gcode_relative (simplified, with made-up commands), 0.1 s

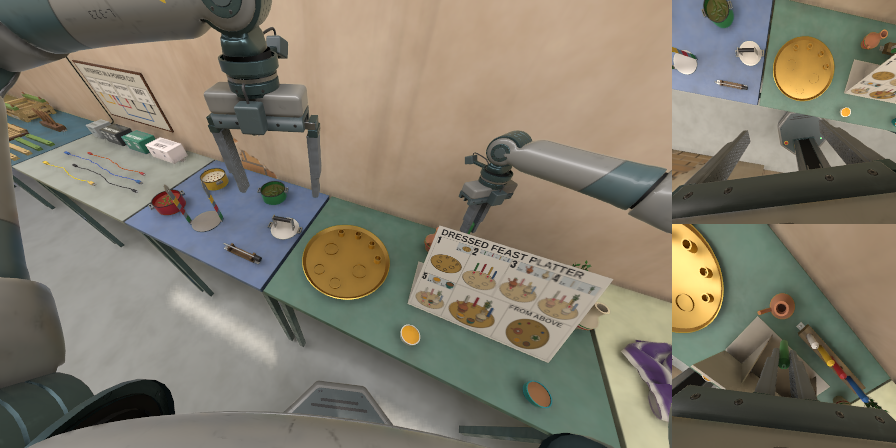R 629 -360 204, -11 -4 -99, 31 -95 0, 18. L 455 147 471, 0 0 -100, 0 -100 0, 128. Base. Camera 135 7 739, 66 7 -75, 10 -99 0

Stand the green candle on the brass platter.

T1 G91 G1 X9.8 Y22.4 Z0.2 A0.5 B-0.7 C0.0 S0.1
